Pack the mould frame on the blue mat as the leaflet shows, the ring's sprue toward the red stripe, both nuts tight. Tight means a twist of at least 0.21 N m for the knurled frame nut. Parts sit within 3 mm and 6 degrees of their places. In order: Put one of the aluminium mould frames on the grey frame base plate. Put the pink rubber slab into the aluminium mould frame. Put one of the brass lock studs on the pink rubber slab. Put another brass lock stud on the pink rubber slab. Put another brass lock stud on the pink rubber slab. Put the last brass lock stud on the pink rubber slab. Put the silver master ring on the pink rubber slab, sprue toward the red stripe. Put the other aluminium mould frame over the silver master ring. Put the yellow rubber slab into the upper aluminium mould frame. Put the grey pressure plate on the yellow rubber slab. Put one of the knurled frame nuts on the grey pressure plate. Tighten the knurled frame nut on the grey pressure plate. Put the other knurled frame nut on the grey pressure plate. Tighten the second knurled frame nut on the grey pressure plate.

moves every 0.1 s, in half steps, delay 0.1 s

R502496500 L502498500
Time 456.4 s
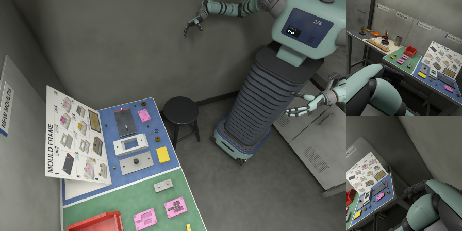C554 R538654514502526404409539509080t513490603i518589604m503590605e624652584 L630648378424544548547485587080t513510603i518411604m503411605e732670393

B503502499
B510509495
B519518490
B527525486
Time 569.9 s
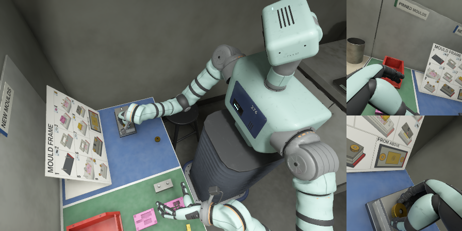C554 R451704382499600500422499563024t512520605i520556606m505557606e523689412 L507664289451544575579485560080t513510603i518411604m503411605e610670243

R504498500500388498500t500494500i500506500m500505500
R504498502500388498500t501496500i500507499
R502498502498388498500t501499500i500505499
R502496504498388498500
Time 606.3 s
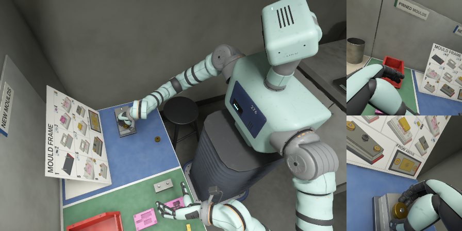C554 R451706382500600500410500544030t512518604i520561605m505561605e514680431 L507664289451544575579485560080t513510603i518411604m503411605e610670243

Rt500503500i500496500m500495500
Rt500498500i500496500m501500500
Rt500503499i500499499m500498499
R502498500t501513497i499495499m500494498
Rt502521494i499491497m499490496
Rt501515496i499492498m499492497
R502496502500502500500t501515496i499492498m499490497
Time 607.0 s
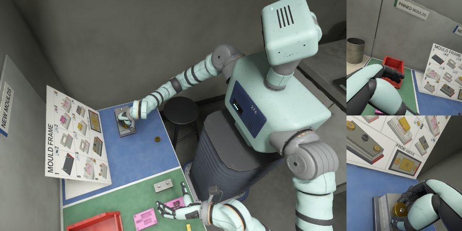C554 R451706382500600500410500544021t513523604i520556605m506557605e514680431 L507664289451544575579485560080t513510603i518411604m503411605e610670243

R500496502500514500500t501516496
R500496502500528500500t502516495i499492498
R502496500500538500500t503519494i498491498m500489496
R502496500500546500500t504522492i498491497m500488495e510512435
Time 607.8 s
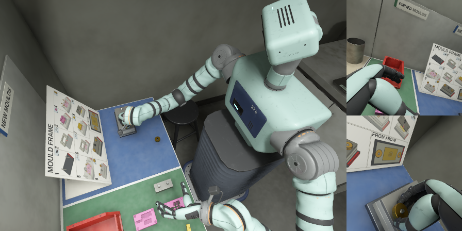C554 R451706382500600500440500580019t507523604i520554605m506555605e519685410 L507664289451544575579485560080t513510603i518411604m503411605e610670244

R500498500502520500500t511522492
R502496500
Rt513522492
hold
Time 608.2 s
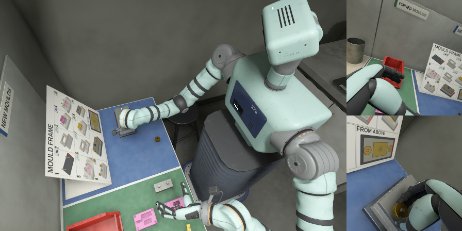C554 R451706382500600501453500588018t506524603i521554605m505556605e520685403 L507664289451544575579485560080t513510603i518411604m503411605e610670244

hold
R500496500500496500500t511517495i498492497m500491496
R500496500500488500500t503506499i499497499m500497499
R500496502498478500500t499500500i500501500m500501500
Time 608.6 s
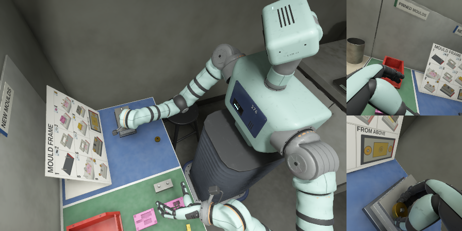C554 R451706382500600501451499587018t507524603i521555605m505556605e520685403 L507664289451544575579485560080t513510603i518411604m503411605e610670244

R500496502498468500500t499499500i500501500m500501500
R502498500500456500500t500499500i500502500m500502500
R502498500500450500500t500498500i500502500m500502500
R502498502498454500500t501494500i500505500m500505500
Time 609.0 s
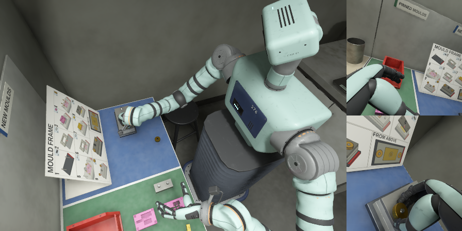C554 R451706381500600501432499573023t506522604i521557605m505558605e519685413 L507664289451544575579485560080t513510603i518411604m503411605e610670244

R502498502498462500500t504494500
R502496502500478500500t505496500i499503500
Rm500500499
Rt503500501m500499500
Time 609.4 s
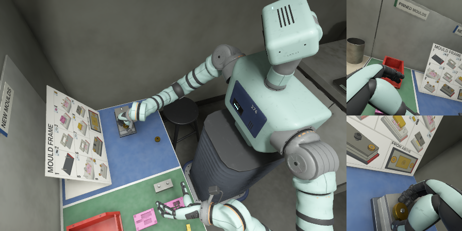C554 R451706382500600501414499552033t510516604i521562605m505563605e517683425 L507664290451544575579485560080t513510603i518411604m503411605e610670244

R502498502t502503501i500498500m500497500
Rt501505500i500496500m500496500
Rt501505500i500496500m500495500
Rt500505500i500496500m500495500
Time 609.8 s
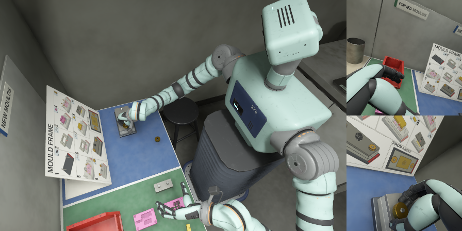C554 R451706382500600501414500552029t512518605i520560605m505560605e517683425 L507664289451544575579485560080t513510603i518411604m503411605e610670244

Rt500504500i500496500m500495500
Rt500499500i500496500m500500499
Rt500504499i500499500m500498499
Rt501514497i499495499m500493498
Rt502522493i499492497m500489496
Rt502517495i499493498m500491497
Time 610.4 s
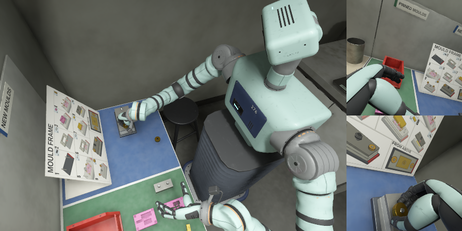C554 R451706382500600501414500552021t513522604i520556605m506557605e517683425 L507664289451544575579485560080t513510603i518411604m503411605e610670244

R502496502500502500500t502517495i499492498m499490497
R502496502500512500500t501517495
R500496502500524500500t501518494m499489496e500504468
R502496500500534500500t502521493i498491497m499488495
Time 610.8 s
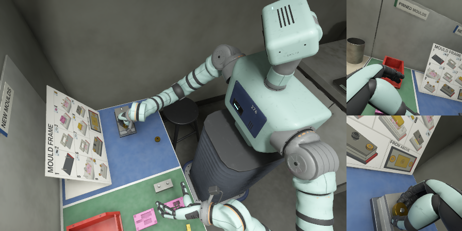C554 R451706382500600500418500557020t512523604i520555605m505557606e517684423 L507664289451544575579485560080t513510603i518411604m503411605e610670244

R502496502500540500500t504523492i498491497m499487495
R502496502500542500500t506524491i498490496m499486494
R502496502500542500500i498491497
R502496502500536500500t509524491i498490497
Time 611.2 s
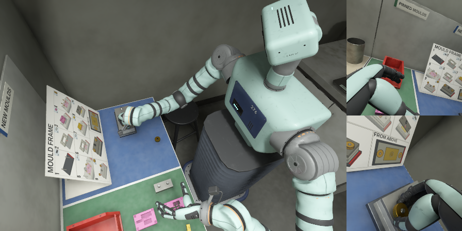C554 R451706381501600500438500579019t508523604i521554605m504556605e519686411 L507664289451544575579485560080t513510603i518411604m503411605e610670243

R502496502500530502500
R502496502500518502500
hold
Rt512523491i497489496m500488495
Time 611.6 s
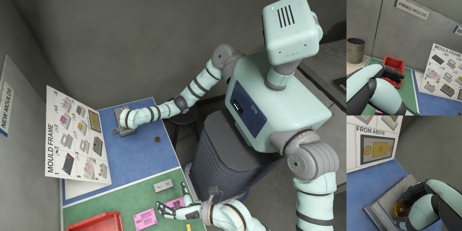C554 R451706382500600500453500588018t507524604i521555605m504555605e520685402 L507664289451544575579485560080t513510603i518411604m503411605e610670243

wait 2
R500496500500496500500t507512497i499494499m500494498
R500496500500488500500t500501500i501500500m500499500e491498521
R500496502500478500500t500499500i500501500m500501500
R500496502500468500500t500499500i500502500m500501500
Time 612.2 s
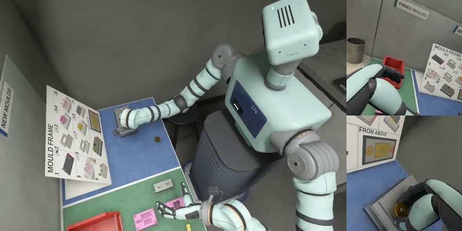C554 R451706382500600501449499586020t507523604i521555605m504556605e520685404 L507664289451544575579485560080t513510603i518411604m503411605e610670244

R502496502498456498500t501499500i500502500m500502500
R502498502498448498500t501498500i500503500m500503500
R502498502500454500500t503494500i500505500m500506500e483486575
R504498502500464500500t504494500i499504500m501506499
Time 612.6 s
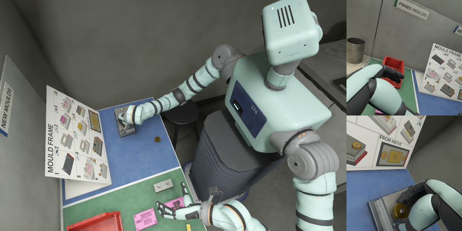C554 R451706381500600501425500566025t508520604i521558605m504559605e518685418 L507664289451544575579485560080t513510603i518411604m503411605e610670243

R504498502498478500500t504497500m501502500
hold
hold
Rt501503500i500498500m500498500
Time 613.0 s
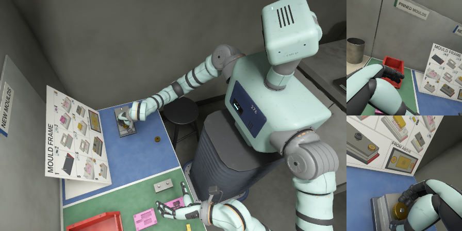C554 R451706382500600500414499552034t512516604i520562605m505563605e516683426 L507664290451544575579485560080t513510603i518411604m503411605e610670243

Rt501505500i500495500m500495500
Rm500495500
Rt501504500i500495500m500495500
Rt500503500i500495500m500495500
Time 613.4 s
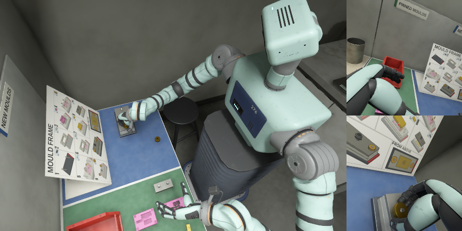C554 R451706382500600500415500552026t512520604i520558605m505559605e516683426 L507664289451544575579485560080t513510603i518411604m503411605e610670243

Rt500503500i500495500m501500500
Rt500504500i499498500m500497499
Rt501513497i499495498m500493497
Rt502521493i498490496m499489495
Rt502522492i498489496m499488495
R502496502500502500500t502523492i498488496m499487495
R502496502500512500500t502522492
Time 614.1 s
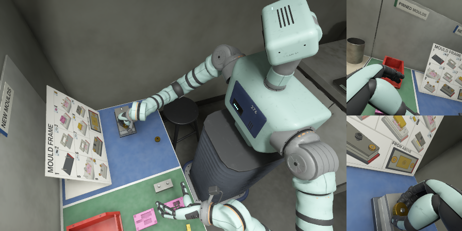C554 R451706381500600500415500552019t513523604i520555605m505556605e516683426 L507664289451544575579485560080t513510603i518411604m503411605e610670243

R502496502500524500500
R502496502500534500500
R502496502500540500500
R502496502500542500500
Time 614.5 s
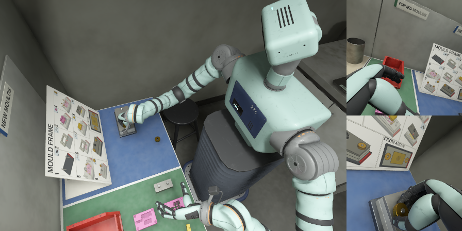C554 R451706381500600500426500568019t510523604i520554605m505557605e518685419 L507664289451544575579485560080t513510603i518411604m503411605e610670243

R502496502502542500500t507522492m500485494e504498438
R502496504502538500500
R502496504500532502500t510522492
R504496502500520502500
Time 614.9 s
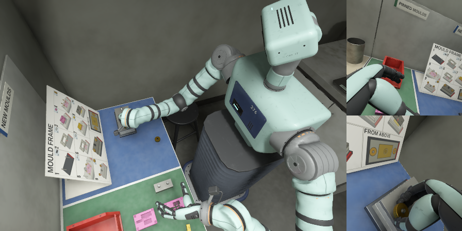C554 R451706381501600500448500586019t507524604i521553605m505557605e519685406 L507664289451544575579485560080t513510603i518411604m503411605e610670243

hold
Rt512522492
hold
hold
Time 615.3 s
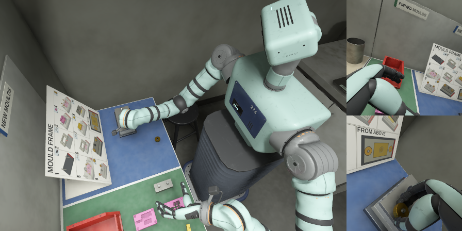C554 R451706381500600500453500588019t507524604i521554605m505557605e520685403 L507664289451544575579485560080t513510603i518411604m503411605e610670243

R502496502500500500500t513523492
hold
hold
hold
R502498502500500500500
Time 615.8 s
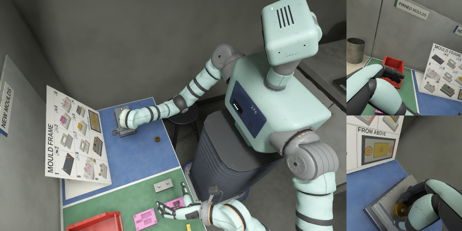C554 R451706381500600500452500588019t509524604i521554605m505557605e520685403 L507664289451544575579485560080t513510603i518411604m503411605e610670243

hold
Rt513523491i497489496
hold
R502496502t509517495i498492498m500490496
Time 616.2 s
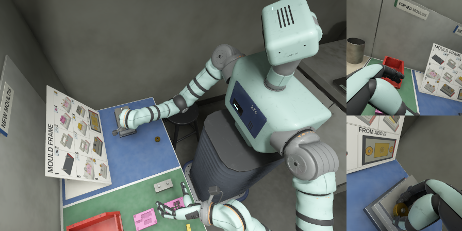C554 R451706381500600500451500587019t511523604i521554605m505557605e520685403 L507664289451544575579485560080t513510603i518411604m503411605e610670243

R502496502500496500500t502505499i499498499m500497499
R502496502500490500500t498500500i500501500m500501500
R502496502500480500500t499499500i500501500m500501500
R502496504500468500500t499498500i500502500m500501500
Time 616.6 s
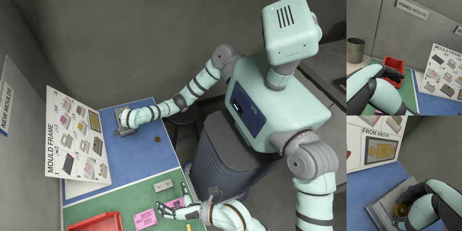C554 R451706381500600501446500584022t510522604i522555605m505559606e520685405 L507664289451544575579485560080t513510603i518411604m503411605e610670243

R504496504498456500500t500498500i500502500m500502500
R502496502498450500500t500494500i500506500m500505500e483490581
R502498502500456500500t502495500i499505500m500503500
R502498504500466500500t502497500
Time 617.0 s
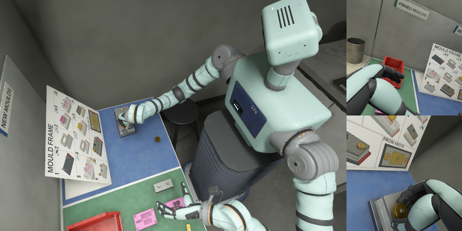C554 R451705382500600501422499562030t510518604i522559605m505562606e517685418 L507664289451544575579485560080t513510603i518411604m503411605e610670243

R502498502498480498500t502499500i499502500
hold
Rt501500500
Rt501504500i499497500m501496499
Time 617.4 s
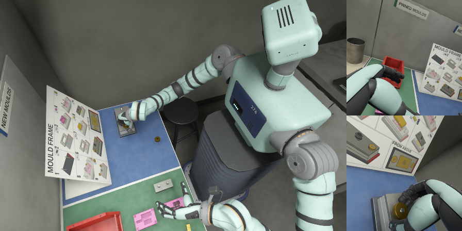C554 R451706382500600500414500552033t512516604i521562605m505563606e516683425 L507664289451544575579485560080t513510603i518411604m503411605e610670243

Rt501505500i499496500m501494499
hold
Rt500504500i500496500m500495500
Rt500504500i500496500m500496500
Rt500499500m500501500
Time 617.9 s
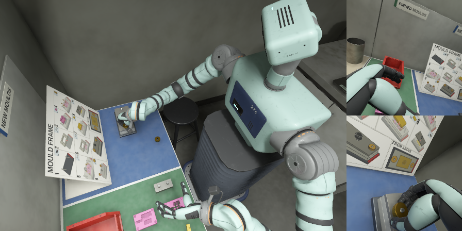C554 R451706382501600500415500552024t513520604i520557605m506557605e516683425 L507664289451544575579485560080t513510603i518411604m503411605e610670243

Rt500501500i500501500m500499500
Rt501511497i500497499m499494498
Rt502520495i499493498m499490497
Rt501517495
R502496502500502502500t501517495i499492498m500491496
R500496502500512502500m500490496
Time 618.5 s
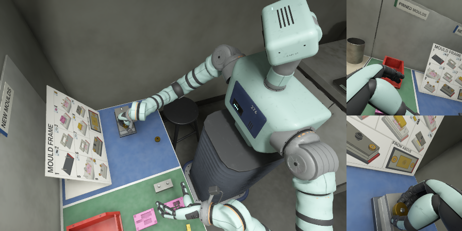C554 R451706381500600500415500552020t513523604i520556605m505556605e516683425 L507664289451544575579485560080t513510603i518411604m503411605e610670243

R500496502500524500500
R502496502500534500500m499491497
R502496502500540500500t502518494m499490496e506506440
R502496502500544500500t504520493i498492498m499488496
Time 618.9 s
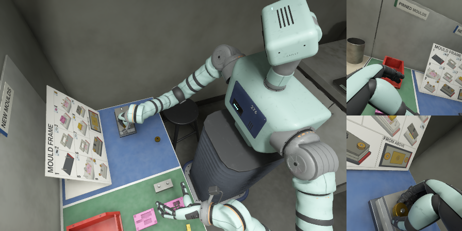C554 R451706381500600500427500568020t510523604i520554605m506557605e518685418 L507664289451544575579485560080t513510603i518411604m503411605e610670243

R502496502502542500500t506522492i498491497m499487494
R502496502502536500500t508523492m499486494
R504496504500530502500t509523492
R506496504500518502500t511523492m499485494
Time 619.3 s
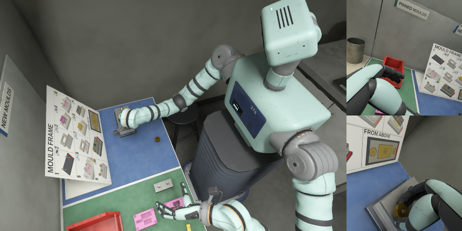C554 R450706381501600500449500586019t507524604i520553604m506558606e519685405 L507664289451544575579485560080t513510603i518411604m503411605e610670243

hold
R506496504500502500500
Rt513523492m497484494
hold
hold
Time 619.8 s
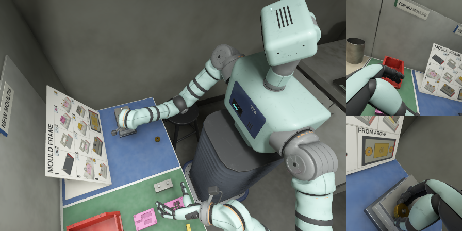C554 R450706381500600500453500588019t507524604i521553604m507558606e520685402 L507664289451544575579485560080t513510603i518411604m503411605e611670243

R504496504
hold
R502496502500500500500t511523491
hold
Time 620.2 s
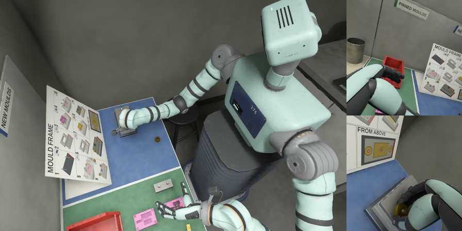C554 R451706381500600500453500588019t510523604i520553604m505558606e520685402 L507664289451544575579485560080t513510603i518411604m503411605e610670243

hold
hold
R502496502500500500500
hold
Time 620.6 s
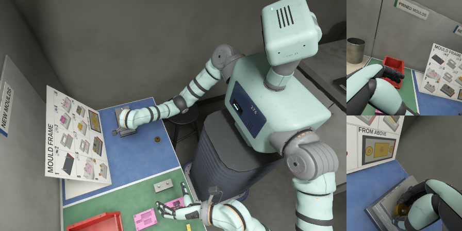C554 R451706381500600500452500588019t511524604i520553604m505558606e520685402 L507664289451544575579485560080t513510603i518411604m503411605e610670243

hold
hold
Rt508517494i498494498m500487495
Rt503506499i499498500m500496499
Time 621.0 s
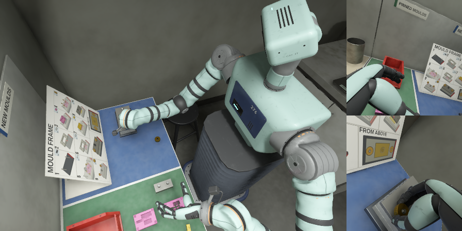C554 R451706381501600501451500587019t512524604i520553604m505558606e520685403 L507664289451544575579485560080t513510603i518411604m503411605e610670243

Rt500499500i500501500m500501500
Rt500499500
Rt500499500i500502500m499502500
R502498502t500498500i500502500m500502500
Rt500494500i500506500m500505500
Rt501492500i500510500m500506499
